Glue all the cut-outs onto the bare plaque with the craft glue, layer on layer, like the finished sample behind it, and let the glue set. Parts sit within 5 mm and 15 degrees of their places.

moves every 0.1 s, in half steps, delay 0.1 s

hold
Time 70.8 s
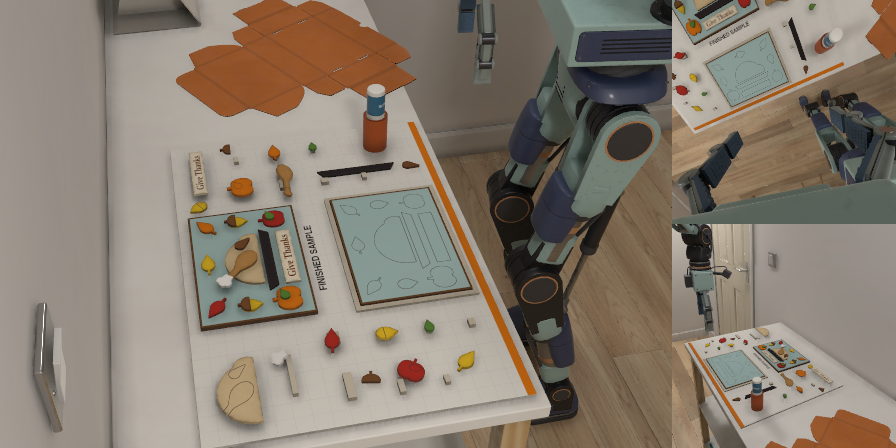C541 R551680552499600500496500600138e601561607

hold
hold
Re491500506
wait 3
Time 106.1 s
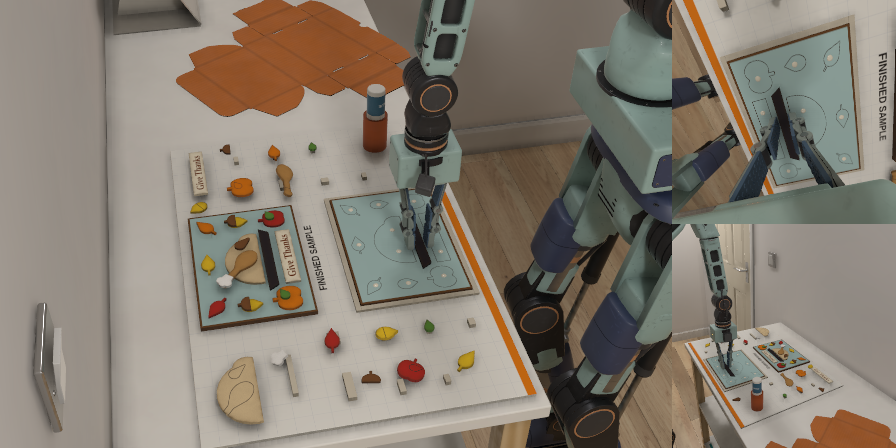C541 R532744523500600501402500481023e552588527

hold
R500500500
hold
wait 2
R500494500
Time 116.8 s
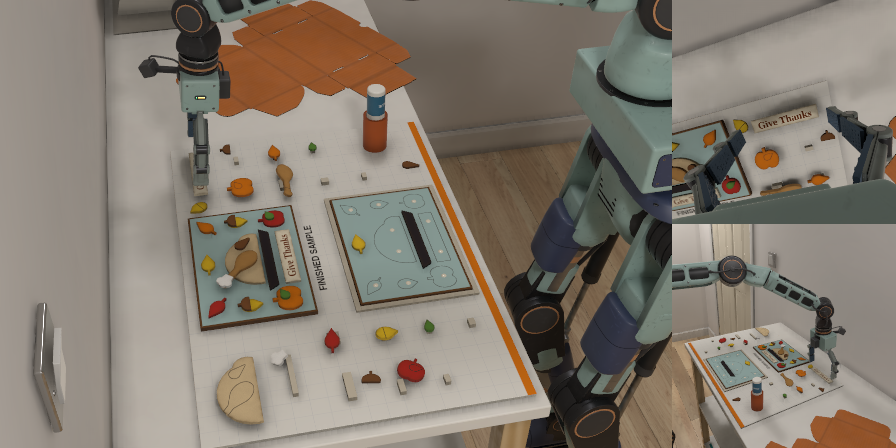C541 R440741570489599497482500598131e527639550

hold
hold
R498504499
R498512501
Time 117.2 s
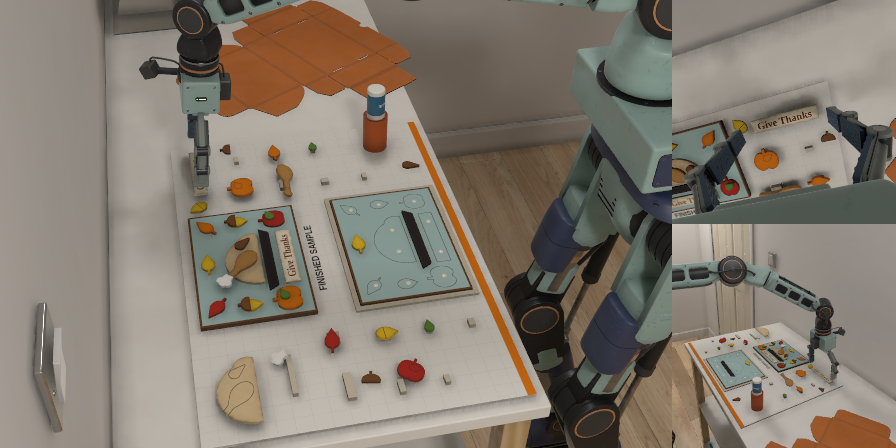C541 R440741570488599498482500598131e527639550

R501522502
R501526502
R500524500501498502500
R498514501
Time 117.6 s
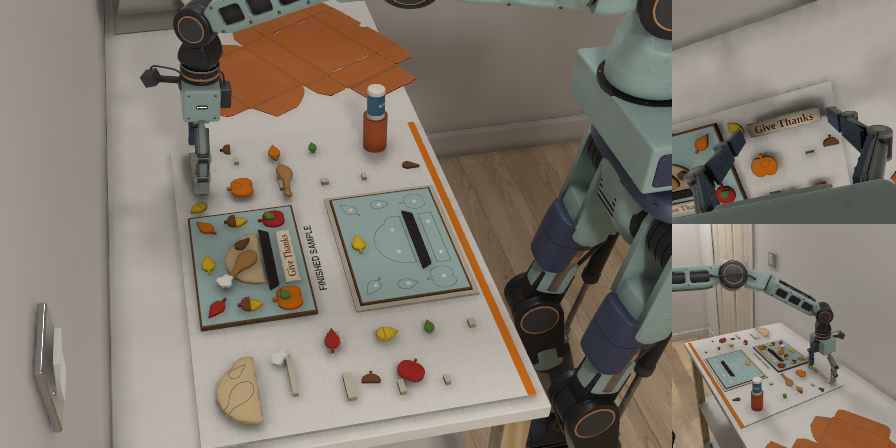C541 R440746571489599498481500598131e527642550

R498506499
R500502500
hold
hold
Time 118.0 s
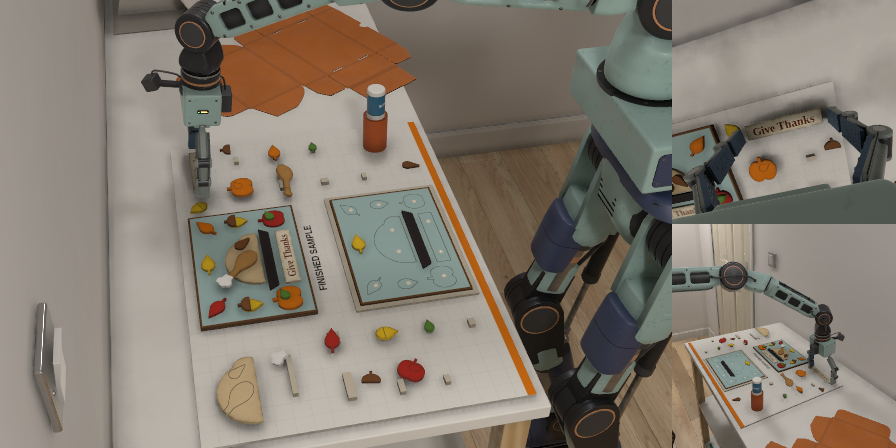C541 R440747571488599498481500598131e527643550

R500500500500500500481
hold
hold
hold
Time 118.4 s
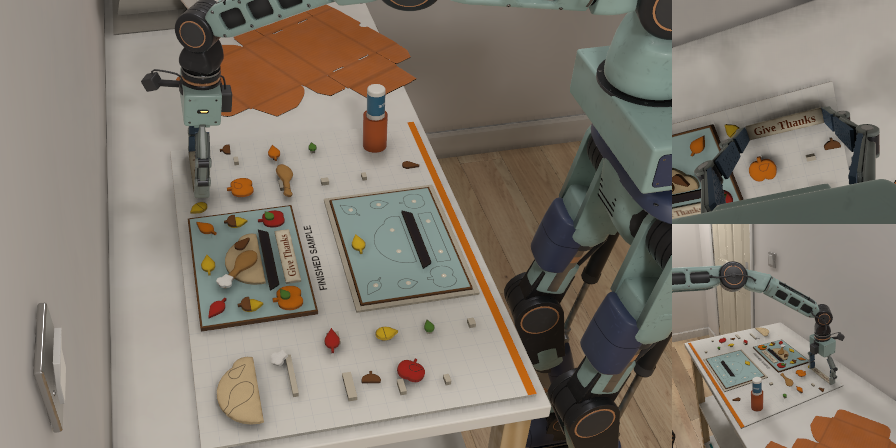C541 R440747571488599498481500598119e527643550

R500500500
R500494500500500500492
R500484500
R499464498
R503450497
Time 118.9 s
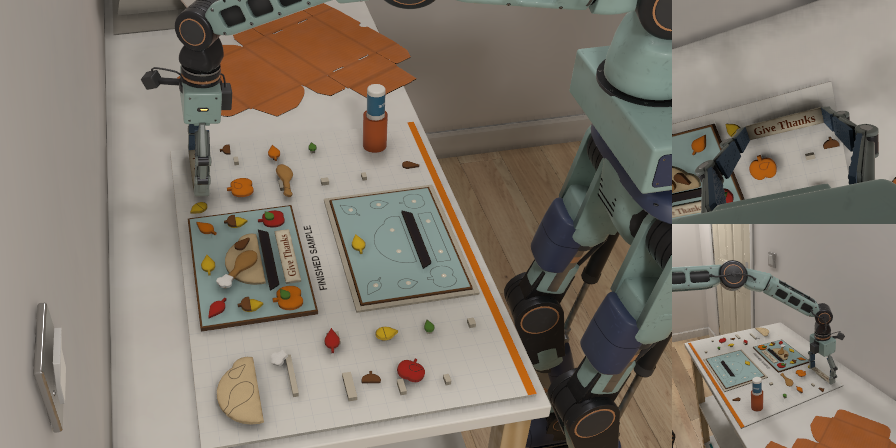C541 R440746571488599498481500598119e527642550

R515454494
R534468487
R561484474e518416458
R587494461e528406449
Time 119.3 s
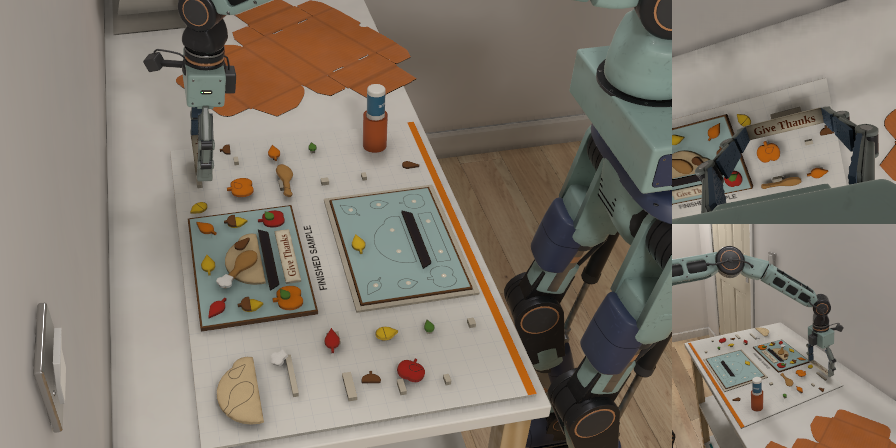C541 R443737569487599498481500598119e528629547

R604500456
R612500454
R616502453
R616502453499502496500
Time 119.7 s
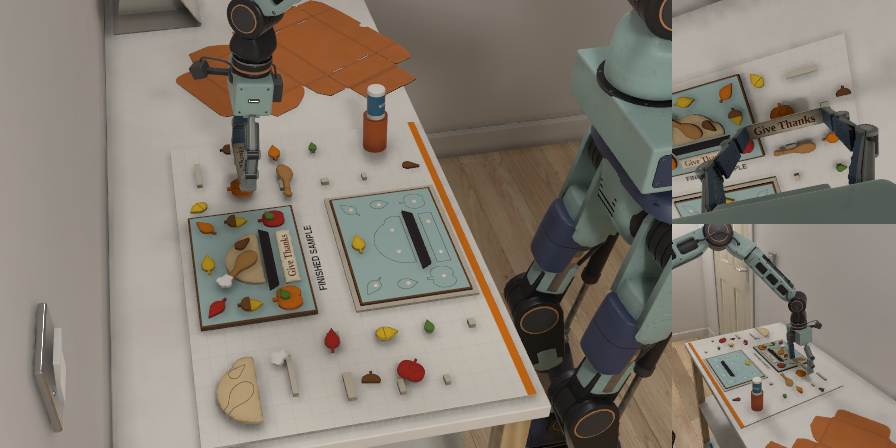C541 R464736560486599498481499598119e536608538

R614502453
R614502453
R613502452
R611502452
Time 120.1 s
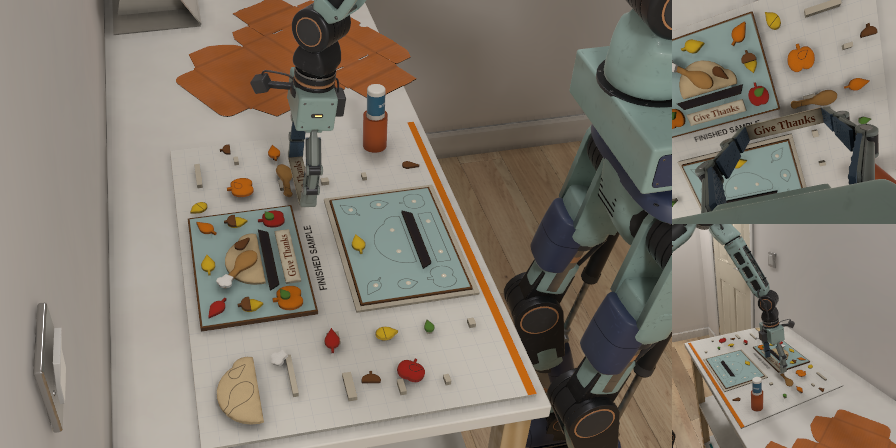C541 R489736550487599498481500598119e545594534

R614502453
R614500453
R610500454
R610502454
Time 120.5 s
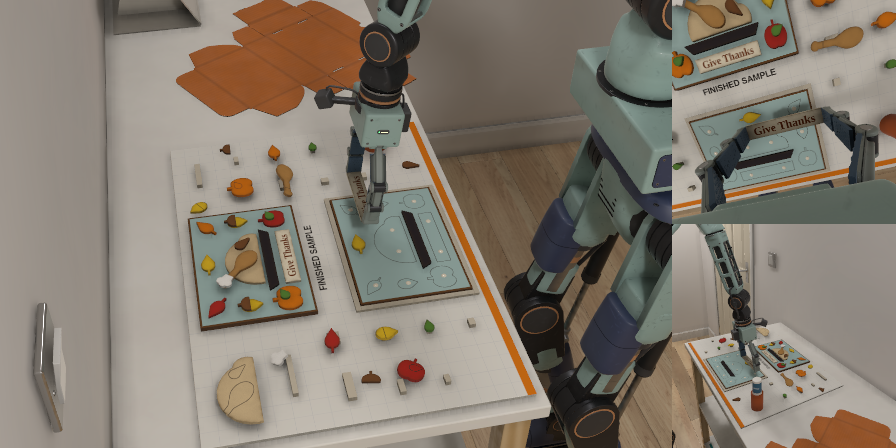C541 R513736539487599498482500598119e554584535

R602504457
R588504464
R560510476499500498500
R533518485
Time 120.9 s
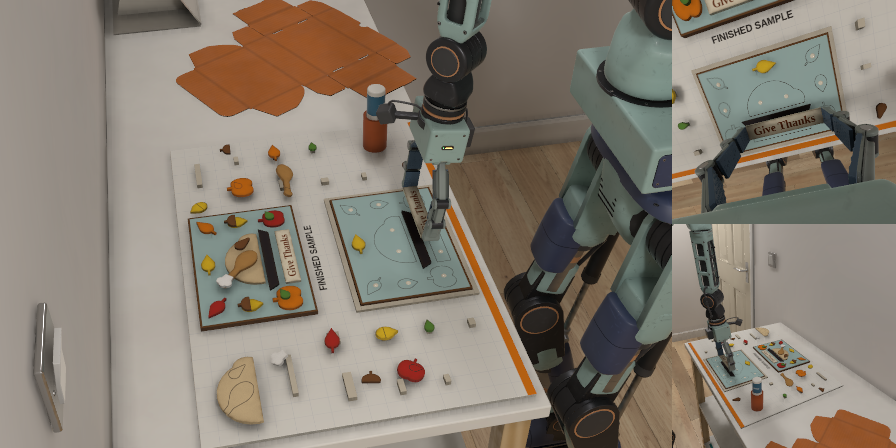C541 R535736530487599498482500598119e558580539

R515522494
R504520499
R500514500e486514516
Re492508510
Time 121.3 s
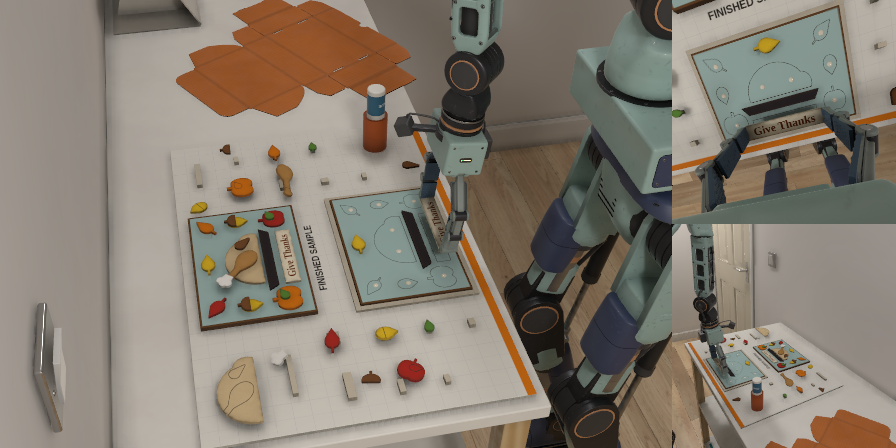C541 R540740528488599498482500598119e554584542

R500502500
hold
hold
hold
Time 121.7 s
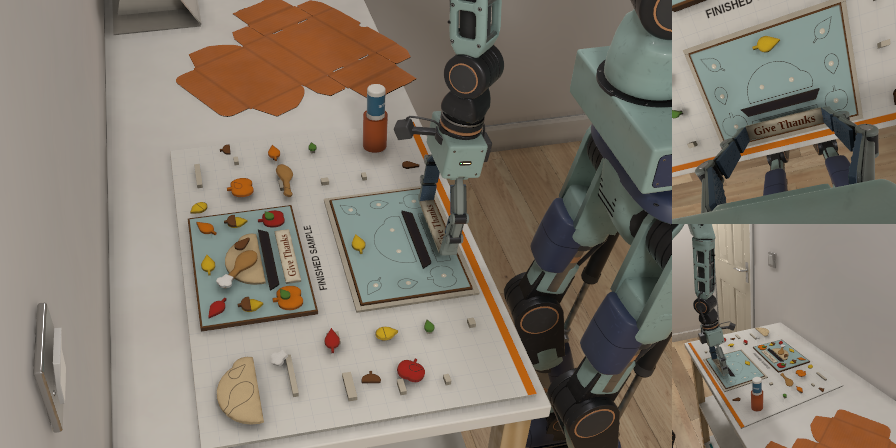C541 R540741528488599498482500598119e553585543

R498504501
R498510501
R499518502
R499522502
R499520502500498500500
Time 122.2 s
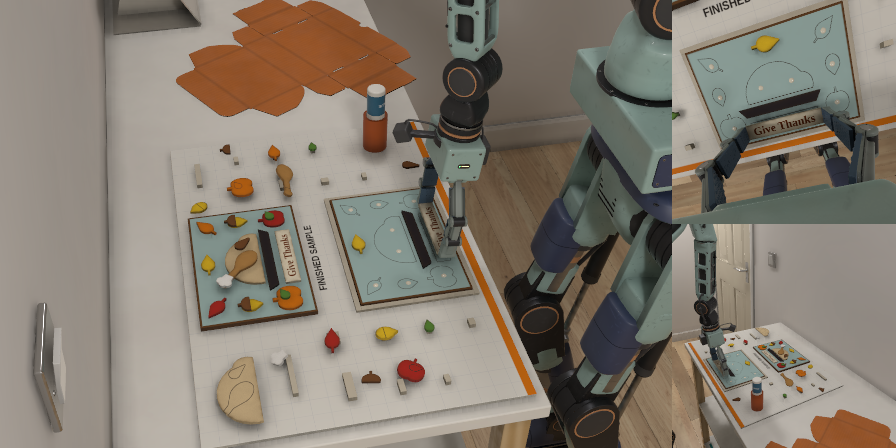C541 R539743528488599498482500598119e551587544

R499512502
R500504500500500500500
R500502500500500500510
R500500500500500500507
